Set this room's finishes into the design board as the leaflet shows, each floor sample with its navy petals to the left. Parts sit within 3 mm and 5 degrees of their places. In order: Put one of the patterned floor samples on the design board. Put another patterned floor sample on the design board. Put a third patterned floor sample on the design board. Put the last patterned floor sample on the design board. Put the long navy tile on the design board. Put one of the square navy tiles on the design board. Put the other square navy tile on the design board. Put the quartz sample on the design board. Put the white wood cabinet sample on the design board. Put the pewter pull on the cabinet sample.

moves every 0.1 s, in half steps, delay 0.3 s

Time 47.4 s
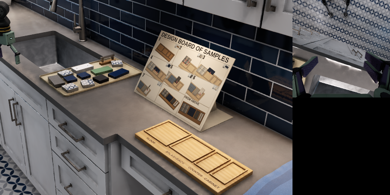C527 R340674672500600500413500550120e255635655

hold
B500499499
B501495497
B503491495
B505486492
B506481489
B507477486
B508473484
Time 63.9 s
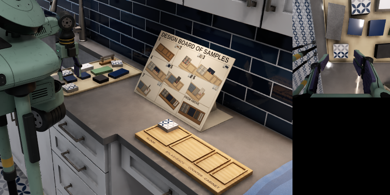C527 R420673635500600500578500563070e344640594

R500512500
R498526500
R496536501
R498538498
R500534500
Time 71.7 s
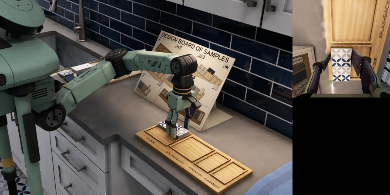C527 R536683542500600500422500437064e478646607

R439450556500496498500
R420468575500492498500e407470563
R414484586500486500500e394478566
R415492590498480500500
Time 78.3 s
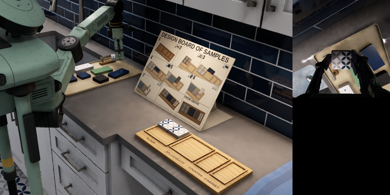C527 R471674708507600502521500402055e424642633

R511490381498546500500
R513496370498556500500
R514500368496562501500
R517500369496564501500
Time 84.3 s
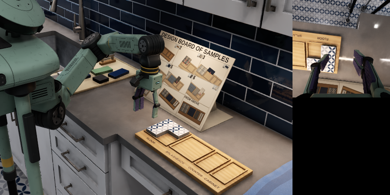C527 R504669554496600494425501566070e453636621

R431500587502402502500e352478506
R431500587502402502500
R432500584500404502500
R432500584500404502500
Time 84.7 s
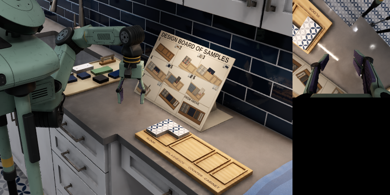C527 R489668572501600493400501506070e425633629

R430500585503404503500e387502471
R430500583503406503500e402514472
R430500585500404502500e414532480
R432500584500404502500e422522472
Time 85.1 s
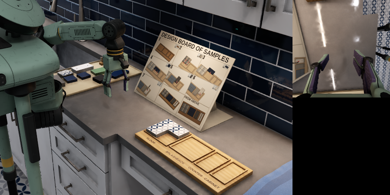C527 R474668591504600496422500438070e394630625

R433500586501404504500e426504459
R431500587501404504500e431498454
R431500587500404502500e440502458
R432500584500406502500e450498460
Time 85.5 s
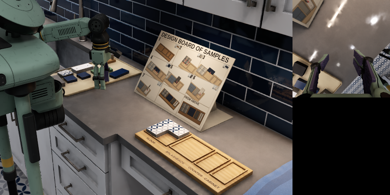C527 R459668609504600499483499401070e373635620

R432500584500406502500e462500465
R432500584500404502500e469504472
R432500584500404502500e477504478
R431500587500402502500e482500481
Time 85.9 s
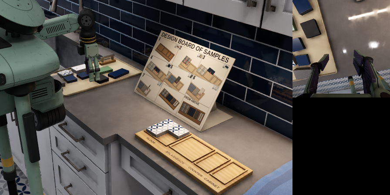C527 R444668628503600501553499415070e360635610

R432500584500404502500e487502488
R431500587500404502500e493506497
R434502584500406502500e498500498
R436504581500404500500e500502502
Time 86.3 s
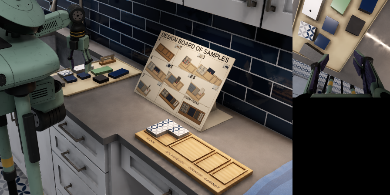C527 R429668646501600501596499473070e354636605

R444508572500416500500e502500502
R452512564500428500500e507496503
R462514551500448502500e505498503
R472516539502468502500
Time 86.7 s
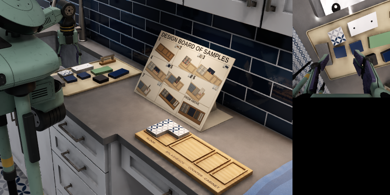C527 R414669663500600500591500542070e353637604

R483516526
R493516514500496500500
R499510504500500500500
R500504502
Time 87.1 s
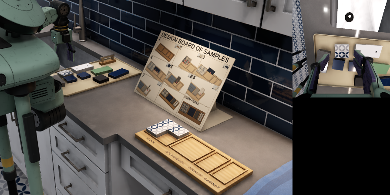C527 R406672674500600500571500571070e354637605

hold
hold
hold
R500512500500502500495
R500524500500504500500
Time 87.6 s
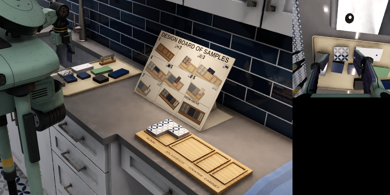C527 R406673675500600500571500571070e354638606

R498532502
R500536500
R500534500
R500526500
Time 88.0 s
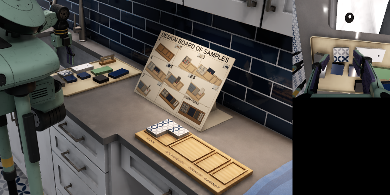C527 R406677675500600500572500570065e353639606

R500518500
R500512500
R500506500
hold
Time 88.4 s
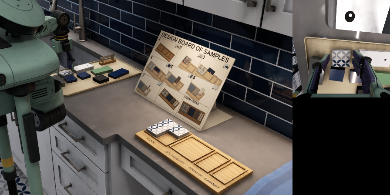C527 R406683675500600500572500570065e352642606

hold
R500500500500500500482
hold
hold
hold
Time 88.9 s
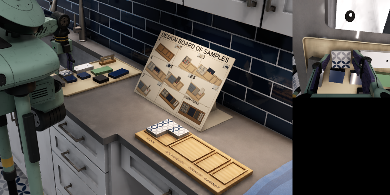C527 R406685675500600500572500570065e351643606

hold
hold
hold
hold
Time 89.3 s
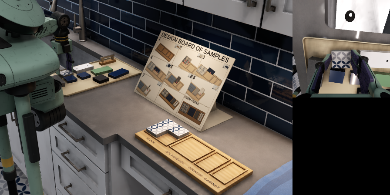C527 R406685675500600500572500570055e351643606

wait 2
R500484500
R502464498
R511442485
R524432470500502500500
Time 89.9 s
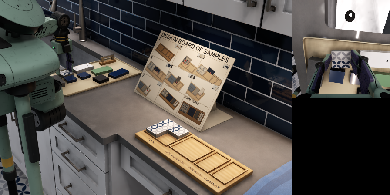C527 R406685675500600500572500570055e351643606

R549442442500510500500e505484497
R568458418500522500500e502494498
R578478407500540500500
R581488403498554500500
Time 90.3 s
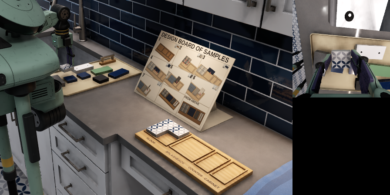C527 R408674672500600500572500569055e353638605

R583496400498564500500
R582500404498566498500
R585500402498570498500
R583500402498570500500
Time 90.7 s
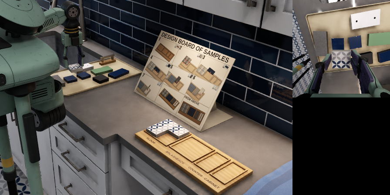C527 R424667652500600501588500547055e354636605

R585502400498572500500
R583502400498572500500e564504551
R583500402498572498500
R585500400498572498500
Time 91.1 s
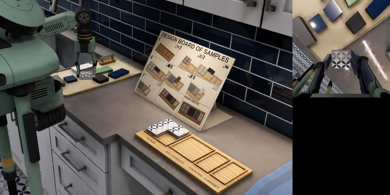C527 R442667632500600501600500498055e360636610

R583500402498570500500
R583500402498572500500
R583500402498570498500
R585500400498572498500e632496531
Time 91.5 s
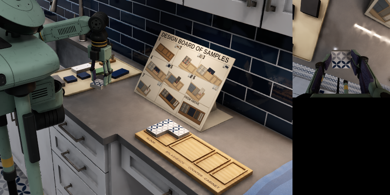C527 R460667610500600501585501448055e375636621

R585500400498572500500e646502523
R585500402498570500500e649502508
R585500402500570498500
R583500402500570498500
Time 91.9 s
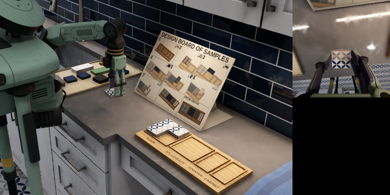C527 R477667589500600501547501412055e401633628

R581500403498570498500
R585502400498572498500
R585504400500572498500
R581504403500568498500
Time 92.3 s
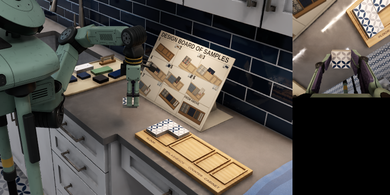C527 R495667568499600501496501400055e432632627

R577510410500562498500
R569518422500554498500
R556524437500540498500e570526454
R541530452498524498500e548524467
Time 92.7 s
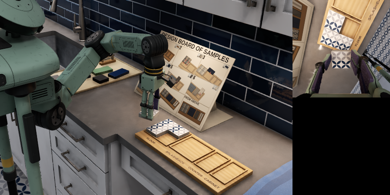C527 R513668547499600501446500416055e460632615

R525530472498510498500e525518484
R512526489
R503516497500500498500
hold
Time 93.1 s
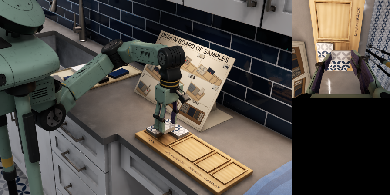C527 R525673532499600500423500436055e476636604

hold
hold
hold
hold
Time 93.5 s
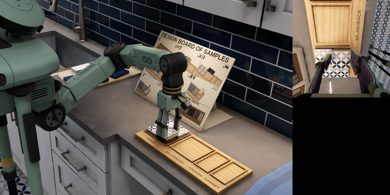C527 R526677531500600500422500437055e477638603

R502502500
R502506500
R500508500
R500510500
R500510500
R500510500
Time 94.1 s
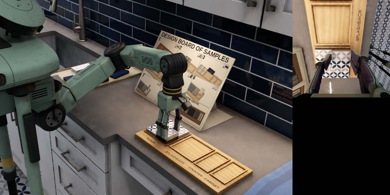C527 R526677531500600500422500437055e477638603

R500512500
R500508500
R500504500
hold
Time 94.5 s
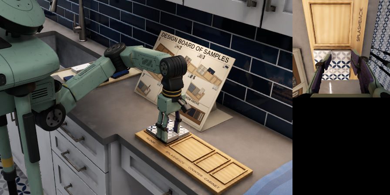C527 R526680531500600500422500437055e477639604

hold
hold
R500500500500500500510
R500500500500500500508
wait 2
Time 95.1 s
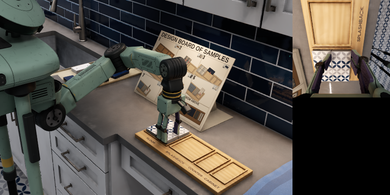C527 R526681531500600500422500437055e478640604

hold
hold
hold
hold
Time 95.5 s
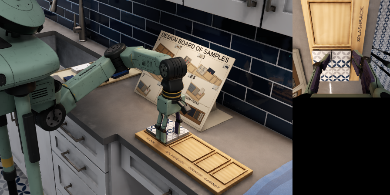C527 R526681531500600500422500437063e478640604

R500484500
R499466504
R491454524
R480452549
R468462579500494500500
R458474599500486500500
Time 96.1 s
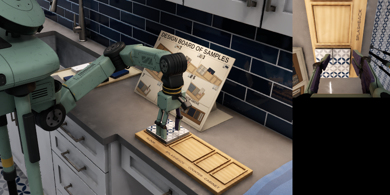C527 R526676532500600500422500437063e477638603

R453486613500474500500
R451494615500464502500
R449498613500458502500
R449500611500456502500e406514549
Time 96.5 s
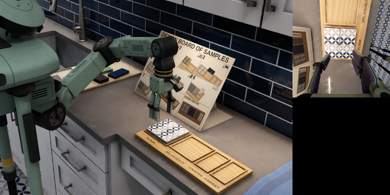C527 R519668550501600500427501431063e466636613

R447500614500454502500e392504542
R447502614500454502500e381484526
R448500610502454502500e387484516
R447500614502454502500
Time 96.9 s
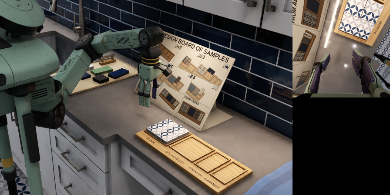C527 R508668574501600499452500412063e445639626

R449500613500454500500
R449500615500454500500
R451500615500454502500
R454500617500454502500e428490489
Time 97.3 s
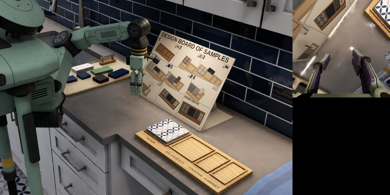C527 R496668598500600500484500401063e421637631

R457500614502456502500e432474480
R458498618502454502500
R463500614502456500500
R466502618502456500500
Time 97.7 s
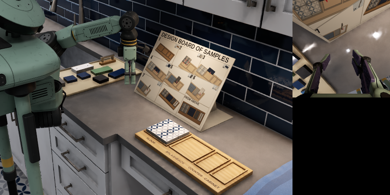C527 R486668623500600499519499402063e403639631

R469502621502454500500
R473502619502454500500
R479506609502458502500
R484510598502466502500
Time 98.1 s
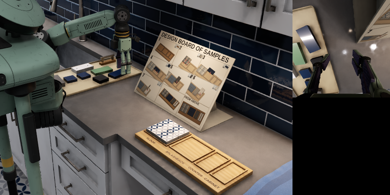C527 R478668649500600499550499414063e395637629

R489514582502476500500
R495518562502486500500
R498520539
R502518520
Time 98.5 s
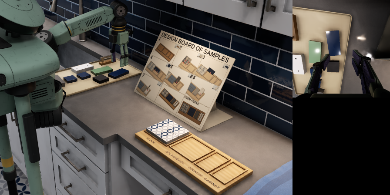C527 R473669671500600499573499432063e398637630

R502512508502500500500
hold
hold
hold
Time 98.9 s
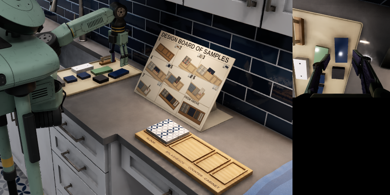C527 R472673679500600500576500435063e401639631

hold
R500512500500500500496
R502526500
R500538500
R500538500
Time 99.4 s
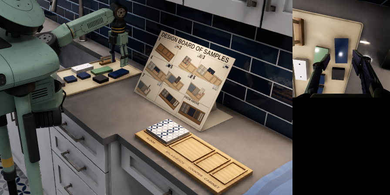C527 R472674679500600500576500435063e400640631

R500536500
R502530500
R500522500
R500512500
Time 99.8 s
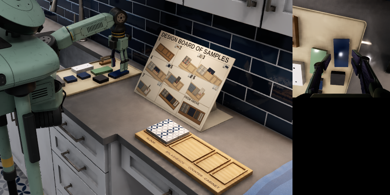C527 R472680679500600500576500435059e399643632

R500506500
hold
hold
R500500500500500500483
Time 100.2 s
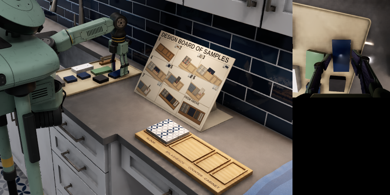C527 R472685679500600500576500435059e398645633

hold
hold
hold
hold
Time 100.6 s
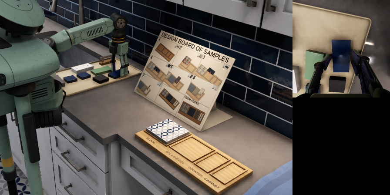C527 R472686679500600500576500435059e398645633

hold
hold
R500498500500500500490
hold
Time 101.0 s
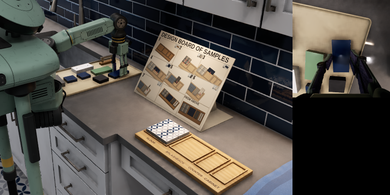C527 R472686679500600500576500435049e398645633

hold
hold
hold
R500484500
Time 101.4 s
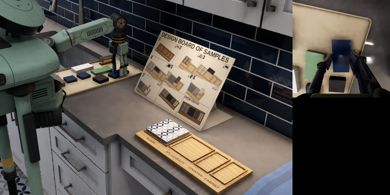C527 R472686679500600500576500435049e398645633

R500464498
R498440490
R499426478
R497434439500506500500
R497456400500512500500
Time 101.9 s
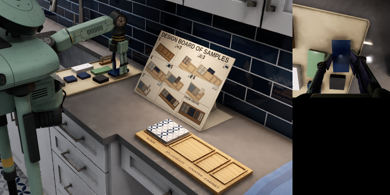C527 R472682679500600500576500435049e398644632

R497474382500520500500
R503486374498530500500
R512496377497534503500
R520500375497536503500
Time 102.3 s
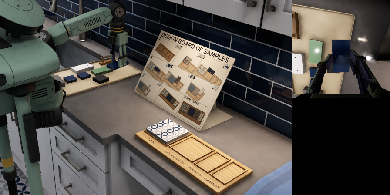C527 R472669667501600501573500432049e395637629

R529500377498538500500
R535500378498540498500
R543500380498540500500
R552500382498540500500
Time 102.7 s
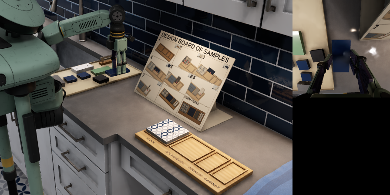C527 R474667640500600501555501416049e390635626

R559500385498538500500
R562500390498538500500
R569500393498538498500
R574500398498538498500
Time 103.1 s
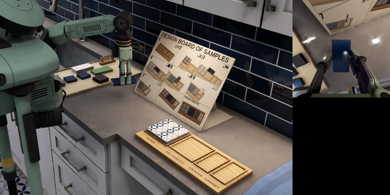C527 R483667614500600501528501404049e398632627

R578500399498540498500e614494489
R579500401500538498500e629520492
R581500403500538498500e633524481
R584500406498538500500
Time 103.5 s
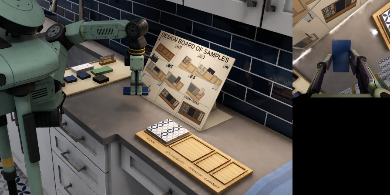C527 R497667591499600501500501400049e418628627

R584500406500538498500
R584500404500538498500
R583500402500538498500
R581500403500538498500
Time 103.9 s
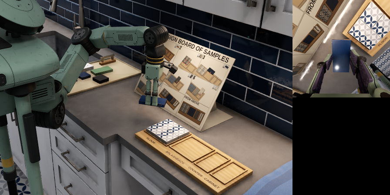C527 R515667571499600500472500404049e445631622

R579502401500538498500
R575506402500538498500
R566514406500534498500
R555522416499530496500
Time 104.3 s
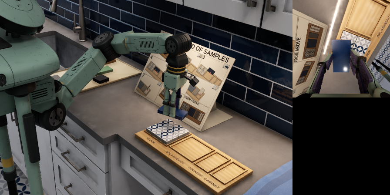C527 R532668549499600500446500416049e468630607

R541530434499522496500
R527536455500512498500
R515534476
R506526490
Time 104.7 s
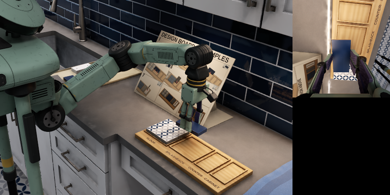C527 R547670529499600500426500433049e484633589

R502514498
hold
hold
hold
